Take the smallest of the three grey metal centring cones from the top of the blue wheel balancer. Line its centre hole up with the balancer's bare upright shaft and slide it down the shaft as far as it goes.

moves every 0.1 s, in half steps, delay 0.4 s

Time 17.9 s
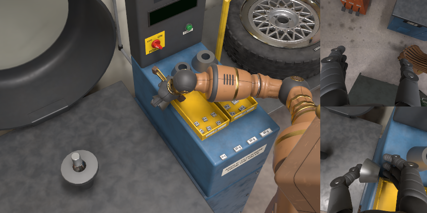C555 R495788463464584541563489577046t500466645i523530646m500530647r477530646e601746434 L437720162473593526571501570126t500576645i523426647m500426647r477426647e525710160

R502502500t500513497i500493499m500490498r500493499
Rm500489498
Rm500489498
Rt500510498i500495500m500488498r500495500
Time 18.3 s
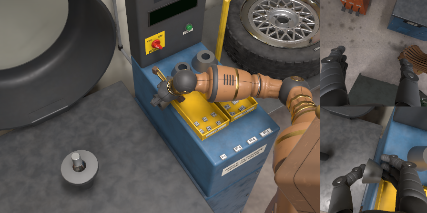C555 R494788462464584541563490577033t500475643i523525645m500526645r477525645e601746434 L437720161473593526571501570126t500576645i523426647m500426647r477426647e525710160

Rt500511497
Ri500497500m500487498r500495500
Rt500513496i500497499m500487497r500495499
Rm500486496
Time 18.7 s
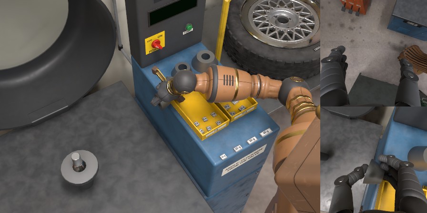C555 R494788462464584541563490577026t500480642i523519645m500524645r477520644e601747434 L437720161473593526571501570126t500576645i523426647m500426647r477426647e525710160

Rm500486496
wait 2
R501498504
R499492504
R495486507503496497500
R493480506507492496500
